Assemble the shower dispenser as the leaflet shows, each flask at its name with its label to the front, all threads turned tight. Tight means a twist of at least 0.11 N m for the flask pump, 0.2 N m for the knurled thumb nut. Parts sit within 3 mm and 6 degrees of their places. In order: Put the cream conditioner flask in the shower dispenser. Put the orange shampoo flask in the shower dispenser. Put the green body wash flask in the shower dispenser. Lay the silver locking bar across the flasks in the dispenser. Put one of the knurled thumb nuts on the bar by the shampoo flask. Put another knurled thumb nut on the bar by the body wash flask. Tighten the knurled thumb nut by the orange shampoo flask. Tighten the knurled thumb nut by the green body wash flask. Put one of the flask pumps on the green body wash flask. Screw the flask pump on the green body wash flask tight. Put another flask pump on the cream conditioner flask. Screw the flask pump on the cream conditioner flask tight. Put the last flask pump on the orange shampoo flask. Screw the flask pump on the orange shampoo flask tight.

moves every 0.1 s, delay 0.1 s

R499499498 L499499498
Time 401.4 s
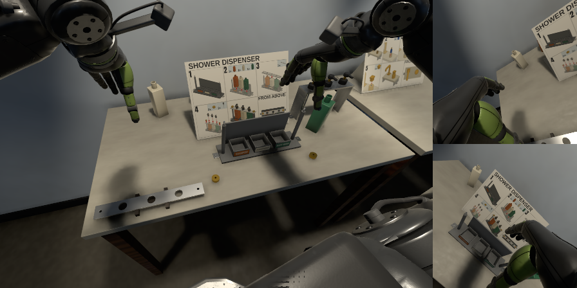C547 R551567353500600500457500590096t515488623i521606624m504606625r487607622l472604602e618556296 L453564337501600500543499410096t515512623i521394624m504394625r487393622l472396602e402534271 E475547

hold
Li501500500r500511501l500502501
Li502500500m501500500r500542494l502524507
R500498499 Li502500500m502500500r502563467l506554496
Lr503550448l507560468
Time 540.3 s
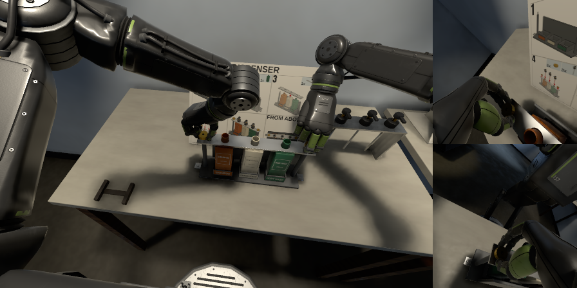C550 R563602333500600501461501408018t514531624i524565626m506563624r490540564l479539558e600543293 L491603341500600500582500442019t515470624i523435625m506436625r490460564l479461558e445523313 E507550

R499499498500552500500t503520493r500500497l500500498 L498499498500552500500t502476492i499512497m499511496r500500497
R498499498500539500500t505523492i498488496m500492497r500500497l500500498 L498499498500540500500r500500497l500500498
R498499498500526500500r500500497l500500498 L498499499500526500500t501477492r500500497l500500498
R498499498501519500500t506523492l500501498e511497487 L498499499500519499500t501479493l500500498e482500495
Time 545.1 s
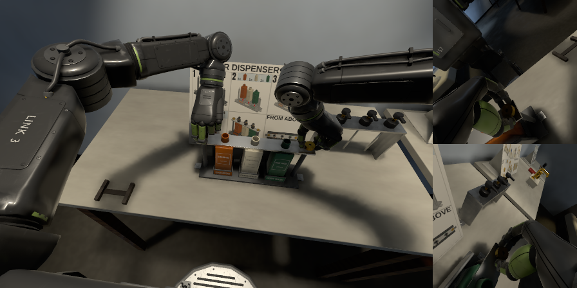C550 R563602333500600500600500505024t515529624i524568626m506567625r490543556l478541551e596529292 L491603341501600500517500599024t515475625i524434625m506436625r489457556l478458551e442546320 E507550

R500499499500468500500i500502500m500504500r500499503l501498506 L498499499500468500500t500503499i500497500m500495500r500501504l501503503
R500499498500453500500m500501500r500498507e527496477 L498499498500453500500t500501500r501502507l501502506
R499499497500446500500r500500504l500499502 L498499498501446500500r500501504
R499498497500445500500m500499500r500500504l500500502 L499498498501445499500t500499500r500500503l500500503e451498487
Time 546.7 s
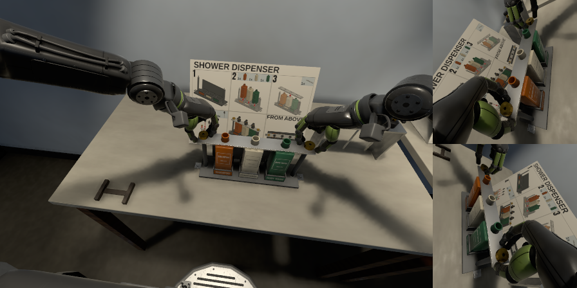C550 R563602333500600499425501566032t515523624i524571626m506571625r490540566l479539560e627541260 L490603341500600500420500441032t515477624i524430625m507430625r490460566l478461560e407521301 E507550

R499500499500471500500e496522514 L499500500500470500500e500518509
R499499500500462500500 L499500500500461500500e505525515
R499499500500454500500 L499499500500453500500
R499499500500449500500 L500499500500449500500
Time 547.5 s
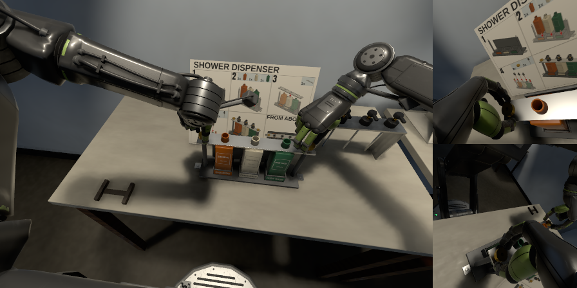C550 R563602333499600500417500444032t515523624i524571626m506571625r490540566l479539560e615553281 L490603341500600500537500407032t515477624i524430625m507430625r490460566l478461560e425527312 E507550

L499498498500490500500
hold
hold
hold
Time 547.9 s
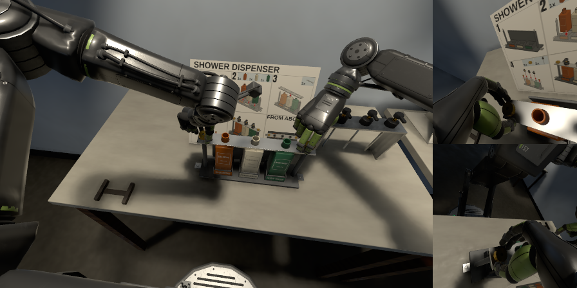C550 R563601333500600500428500431032t515523624i524571626m506571625r490540566l479539560e610551287 L491603341500600500553500415032t515477624i524430625m507430625r490460566l478461560e432527314 E507550

hold
R499500500 L500500500
hold
L499500499
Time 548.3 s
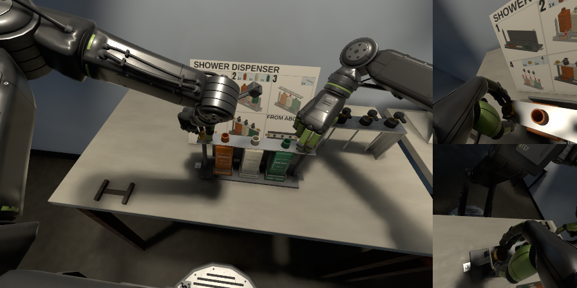C550 R563602333500600500428500431032t515523624i524571626m506571625r490540566l479539560e609551287 L491603341500600500553500415032t515477624i524430625m507430625r490460566l478461560e432527314 E507550

hold
hold
Ri500497500m500499500 Lt500499500i500501500
R500499500501501500500t500509500i500494500m500495500 L499498500500501500500t500495500i500505500m500510500
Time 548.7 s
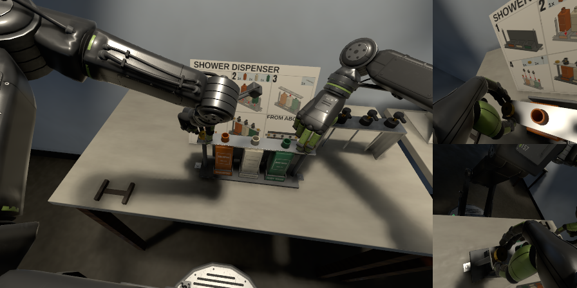C550 R563602333500600500428500431032t515523624i523571626m506571625r490540566l479539560e609551287 L491603341500600500553500415032t515477624i524430625m507430625r490460566l478461560e432527314 E507550

R500500501501502500500i500494500 L499497501500503500500
R499500500500503500500t500504500i500494500m500495500 L499497500500504500500t500496500i500505500m500505500
R499499499500505500500t500498500i500498499m500495500 L499498499500504500500t500499500i500505500m499500500
R499499499500509500500t500501500i500497499m501500500 L499498499500508500500i500501500m499502500
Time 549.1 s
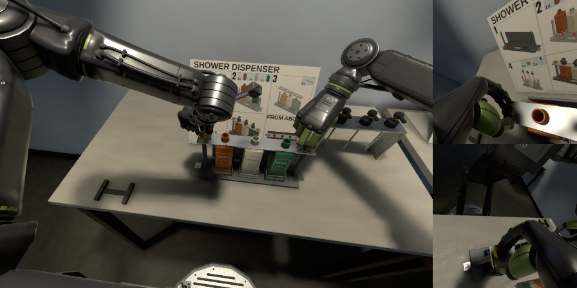C550 R563602334500600500425500433022t515528625i524566626m506565625r490540566l479539560e610552286 L491603341500600500549500413022t516473624i524435625m507436626r490460566l478461560e431527313 E507550

R499499499500515500500t501511497i499494498m500497498r500500499l500500499 L499499499500515500500t500490498i499504499m500506498r500500499l501500499
R499499499500528500500t502520494i498489497m500494497r500500497l500500497e517499481 L499499499500528500500t501483495i498507497m500509496r500500497l501500497
R500499499501540500500t503525492i498486496m499490496 L499499498500540500500t501483495
R499499498501545500500m500492497r500500497l501500497 L498499498500546500500t501483495i499508498m500509497r500500497l501500497e458504486
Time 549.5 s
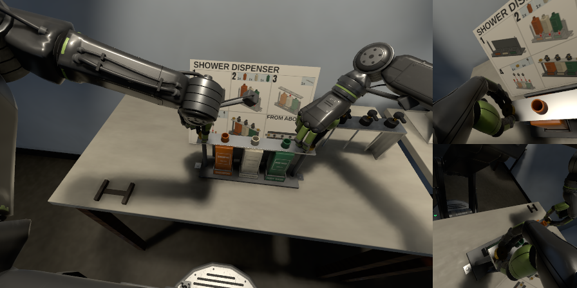C550 R563602334501600500408500462018t514530624i524565626m506562624r490540564l479539558e614552282 L491603341499600500518500402019t516471624i523436625m506438625r490460564l479461558e425527312 E507550

R498499498500546500500t504520493m500494498r500500497l501501498 L498499498500546499500r500500497l501499497
R498499498500545500500t505522492l501501498e519493468 L499499498500545499500t500482494i499510497m499510496
R498499498501544500500t506521493i498488496r500500497l500500498 L499500498499544500500t500480493i498512496m499513495r500500497l500500498e473505486
R498499498501539500500t506520494i498489497m500496498l500500498 L499500498499539500500l500500498e484497489
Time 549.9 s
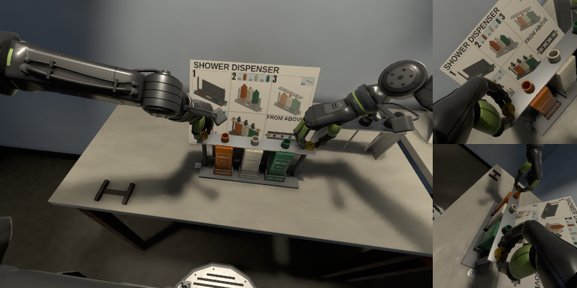C550 R563602334501600499404501529017t513530624i525563625m506561624r490540561l479540555e625550267 L490603342499600500452500412018t516470624i524436625m506438626r490460561l479460554e408530305 E507550

R497498498501534500500r500501497l500500498 L498499498499534499500r500499497l500500498
R497498498500531500500t506519494i497490497l500501498 L498499498499531499500m500512495l500499498
R496498498500526500500t507518495m500496499l500501498 L498499498500526499500t500481494
R496498499500521500500t507517495i498491497m500497499r499501499 L498499498500521499500t500482494i499511497r500499499l500499499
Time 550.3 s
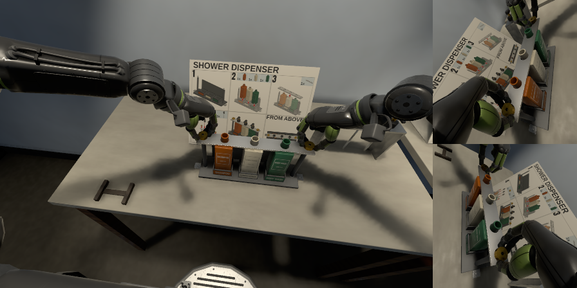C550 R563602333500600499430500572018t512529624i524563626m506561624r490541558l479541552e628547259 L490603342499600500415500447018t516470624i523436625m506438626r490459558l479460552e402530302 E507550

R496499499500518499500l500501499 L498499498499518500500l500499499
R496499499500517499500r500501499 L498499498499518500500i499510497m500511495r499499499e502512505
R496499499500518499500t507517495i499492498r500501499 L498500498499518500500t500483495r499499499
R496498498500518499500r500501499 L498499498499518500500
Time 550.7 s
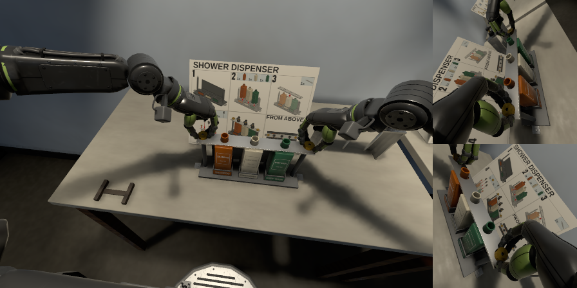C550 R563602333500600499453501588018t513528624i524563625m506561624r490542557l478542551e628546259 L490603342500600501404500473018t516470624i524436625m506438626r490458557l478459551e400536303 E507550

R496498499500518499500t508517495r500501499e497496507 L498499498499518500500t500484495i498509497r500499499
R496498499501518500500e496494507 L498499497499518500500m499510496
R495498499501518500500 L498499497499518500500
R495498500500517499500 L498499498499518500500
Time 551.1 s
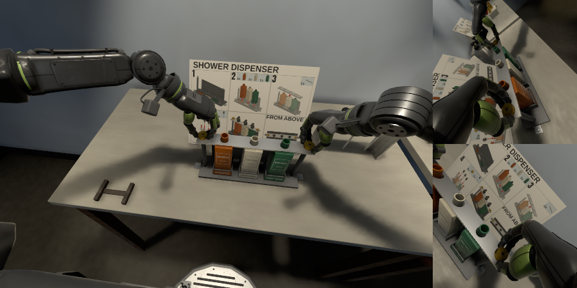C550 R563602333499600500480500598018t513529624i524563626m506561624r490543556l478542551e627544260 L490603342500600501400500500018t516470624i524436625m506438626r490457556l478459551e401541305 E507550

R495498500500513499500 L498499498499514500500
R495498500500508499500 L498499498499509500500
R496498500500506499500t509518494i498492497 L498499498499506501500
R496498500500506499500 L498499498499506501500
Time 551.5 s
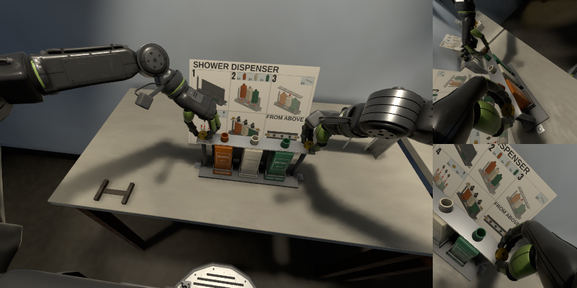C550 R563602333499600499497501600019t515528624i524562626m506562624r490543556l478542551e626543263 L490603342501600501402501518018t515470624i524436625m506438626r490457556l478459551e404545307 E507550

R496498500500506499500t506519494m499495498 L498499498499506500500e505499503
R496498500500506500500t505521494i498491497m499494498 L498499498500506500500
R497498501501510499500t505522493i499490497m500493497 L497499498500511501500
R497498501501514499500i499490497 L497499498499515501500
